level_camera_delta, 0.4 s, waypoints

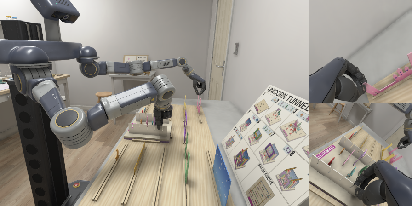R 23 327 734, -2 100 8, 10 -8 99, 0, tips 14 40 124, 23 53 125, 6 52 125, -10 43 56, -22 41 51. L 299 291 1185, 6 100 -1, -99 6 14, 0, tips 15 -40 124, 23 -53 125, 6 -53 125, -10 -40 63, -21 -39 57. Base. Camera 1197, 0 29 96, 100 -1 0

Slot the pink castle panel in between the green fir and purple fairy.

R500501500500500500500t501500500i500499500m500499500r500499500l500500500 L500491500t501489496i499505498m499506497r500500497l500500497
